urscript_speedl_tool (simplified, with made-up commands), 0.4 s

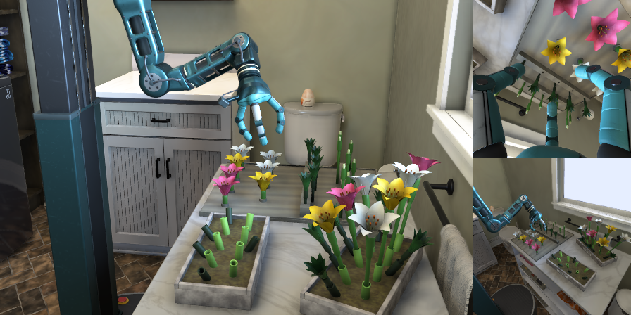R 71 381 1337, 24 97 -2, 5 1 100, 85, tips 0 -55 152, 42 24 152, -42 24 152. Base. Camera 585, 0 32 95, 100 0 0

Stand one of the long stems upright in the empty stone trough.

speedl(in_tool([-0.161, 0.007, 0.051, -0.09, 0.16, -0.68]), a=5)
rq_move(168)
set_thumb([0.000, 0.037, 0.000])
set_index([-0.029, -0.018, 0.000])
set_middle([0.029, -0.018, 0.000])
set_base([0.000, 0.000, 0.000])
